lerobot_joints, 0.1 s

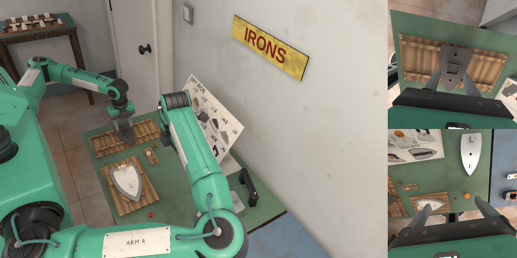R joints 107 34 -85 111 -72 98 -101, 490 -104 264, 0 0 -100, 0 -100 0, 110. L joints 78 71 -83 124 84 -89 -39, 459 344 63, 0 1 -100, 100 -3 0, 55. Torso joints 579. Base. Camera 201 -642 936, 41 62 -67, 85 -52 4
{"right_j1.pos": 106.9, "right_j2.pos": 34.4, "right_j3.pos": -84.8, "right_j4.pos": 111.1, "right_j5.pos": -71.6, "right_j6.pos": 98.4, "right_j7.pos": -101.3, "right_grip.pos": 100, "left_j1.pos": 78.3, "left_j2.pos": 71.5, "left_j3.pos": -83.2, "left_j4.pos": 124.0, "left_j5.pos": 84.1, "left_j6.pos": -88.7, "left_j7.pos": -39.2, "left_grip.pos": 50, "t1.pos": 578.8, "forward.pos": 0.0, "left.pos": 0.0, "turn_left.pos": 0.0}

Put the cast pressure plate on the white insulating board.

{"right_j1.pos": 106.9, "right_j2.pos": 34.4, "right_j3.pos": -84.8, "right_j4.pos": 111.1, "right_j5.pos": -71.6, "right_j6.pos": 98.5, "right_j7.pos": -101.2, "right_grip.pos": 100, "left_j1.pos": 78.1, "left_j2.pos": 71.6, "left_j3.pos": -83.3, "left_j4.pos": 123.7, "left_j5.pos": 83.6, "left_j6.pos": -88.5, "left_j7.pos": -39.7, "left_grip.pos": 50, "t1.pos": 578.9, "forward.pos": 0.0, "left.pos": 0.0, "turn_left.pos": 0.0}
